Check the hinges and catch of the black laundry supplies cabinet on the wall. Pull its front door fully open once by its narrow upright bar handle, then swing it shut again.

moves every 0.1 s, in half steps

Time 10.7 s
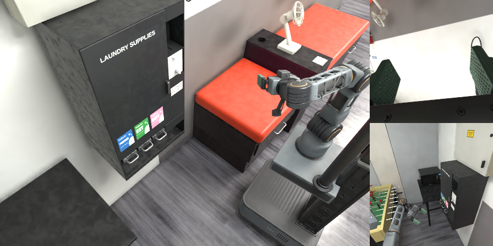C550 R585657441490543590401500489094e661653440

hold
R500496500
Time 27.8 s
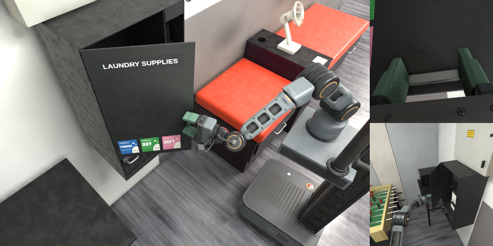C550 R502681410410500545501400500066e614641417

R476502606501514498500
R469502602501514498500
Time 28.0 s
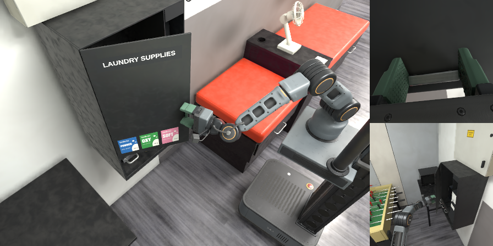C550 R500681421413500549501400500066e612640421

R461500598500514500500
R455500593500514500500
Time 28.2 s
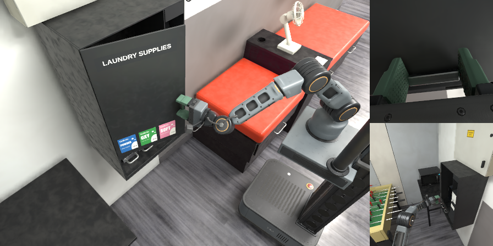C550 R495681432415500553501400500066e610641425

R453502583501512498500
R453500571500510500500
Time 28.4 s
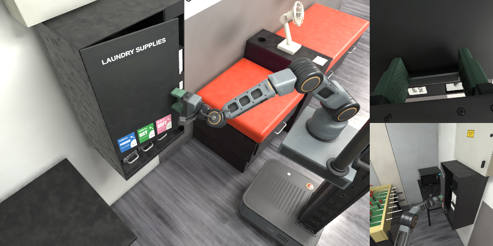C550 R490681441417500556501400500066e606644428

R458500556501510498500
R464502546501510498500
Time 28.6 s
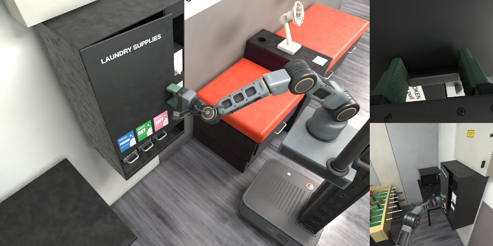C550 R486681447419500559501400500066e603647431

R470502532
R478502523501504498500
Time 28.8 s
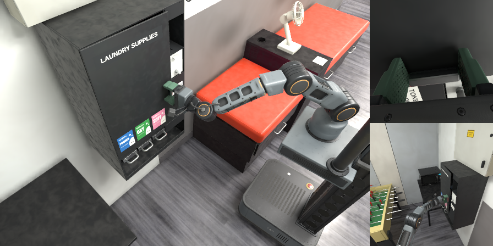C550 R483681451420500559500400500066e601650432

R483502514
R488502508
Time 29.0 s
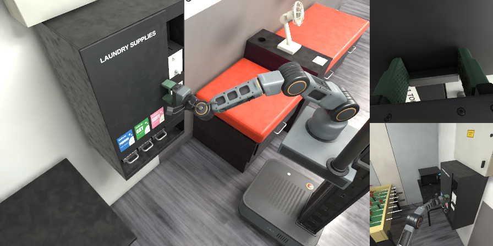C550 R481681452420500560500400500066e600652433

R495502503501500498500
hold
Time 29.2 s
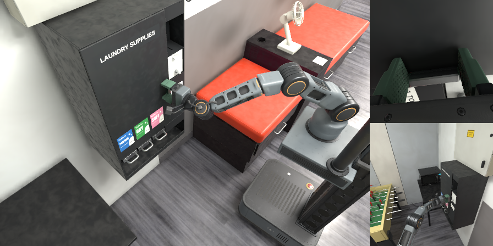C550 R481681453420500560500400500066e599653433

hold
R500502497501500498529
hold
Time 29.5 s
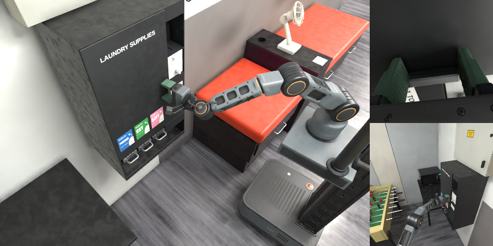C550 R481681453420500560500400500066e599653433

hold
R498500499
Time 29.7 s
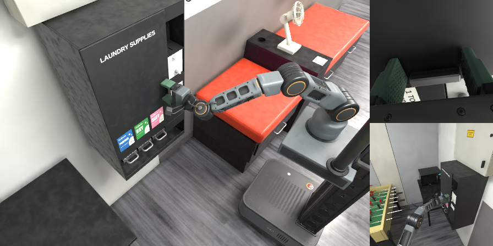C550 R481682452420500560500400500078e599653433

hold
hold
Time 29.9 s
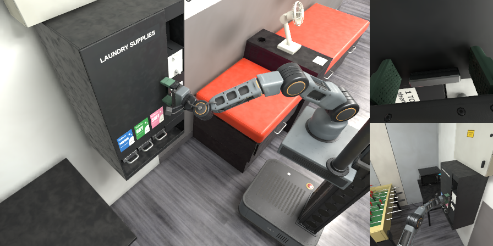C550 R481682452420500560500400500094e599653433

hold
hold
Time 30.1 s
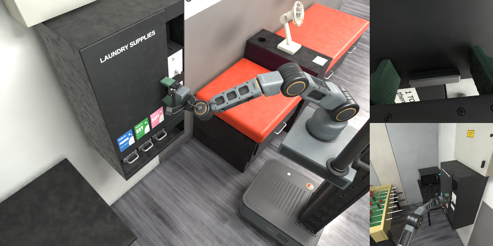C550 R481682452420500560500400500094e599653433

R511500493
R529500478
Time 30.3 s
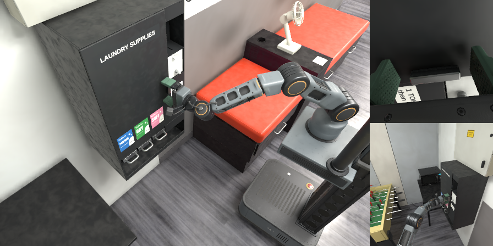C550 R482682451420500560500400499094e600652433

R549498461
R568496448
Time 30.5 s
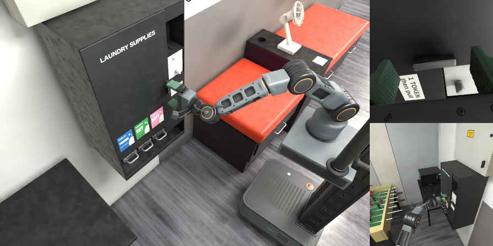C550 R489682446420500560500400499094e603648431

R570498449
R557500457
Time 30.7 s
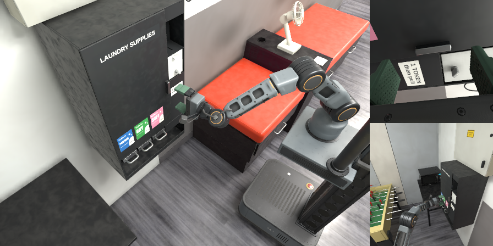C550 R497681440420500560500400499094e608643429

R536500473
R515500489
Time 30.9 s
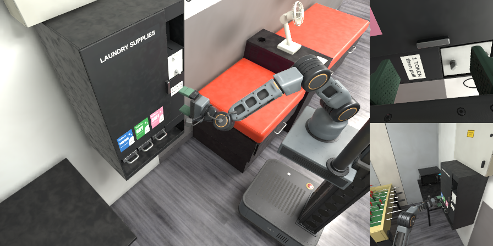C550 R500681438420500560500400499094e610640427

hold
hold
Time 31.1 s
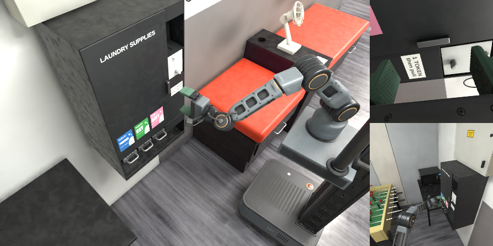C550 R500682438420500560500400500094e611640427

hold
hold
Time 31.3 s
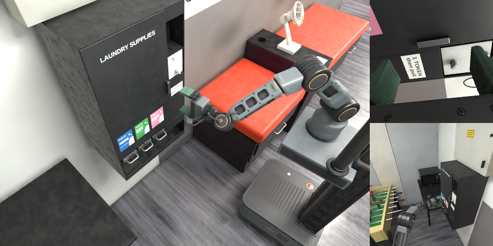C550 R500682438420500560500400500094e610640427

hold
hold
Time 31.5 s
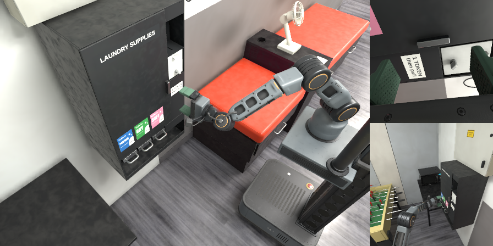C550 R500682438420500560500400500094e610640427

hold
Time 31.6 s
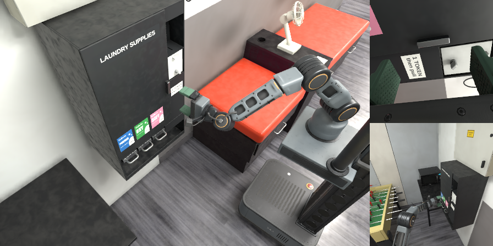C550 R500682438420500560500400500094e610640427

hold
hold
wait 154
done
